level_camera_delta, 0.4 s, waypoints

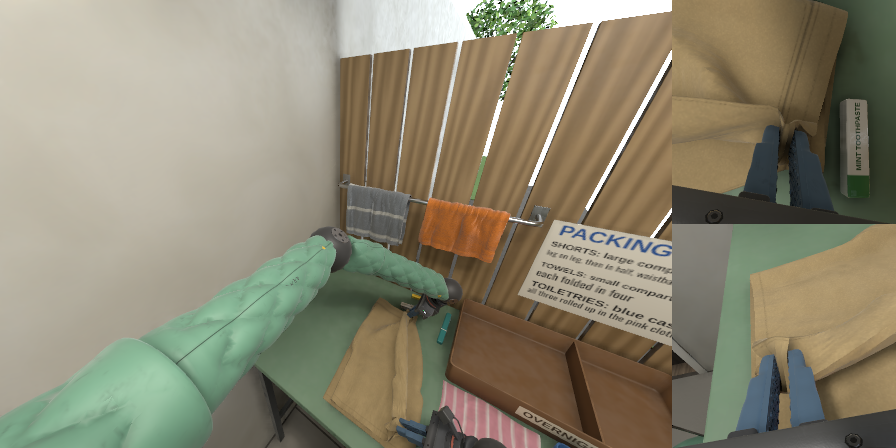R 174 757 283, -72 49 50, 57 -1 82, 10. L 307 753 656, -42 86 29, 57 0 82, 10. Base. Camera 819, 0 46 89, 100 1 0

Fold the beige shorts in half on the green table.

R508510495499500499495 L505507497500500499496 B500500500
